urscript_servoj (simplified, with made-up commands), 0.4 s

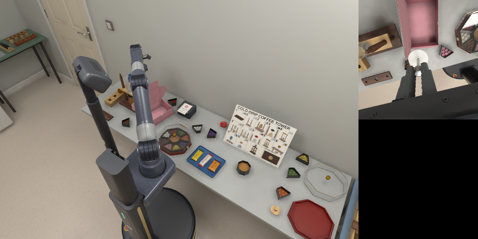R joints -45 57 27 0 96 47, 501 445 416, 0 -1 -100, -2 -100 1, 13. Torso joints 573. Base. Camera -456 -618 1476, 54 42 -73, 58 -81 -4
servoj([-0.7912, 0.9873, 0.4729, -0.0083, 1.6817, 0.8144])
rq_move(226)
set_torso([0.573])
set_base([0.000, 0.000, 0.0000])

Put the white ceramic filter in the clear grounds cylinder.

servoj([-0.7894, 0.9825, 0.4788, -0.0075, 1.6787, 0.8131])
rq_move(254)
set_base([0.016, 0.114, 0.0039])
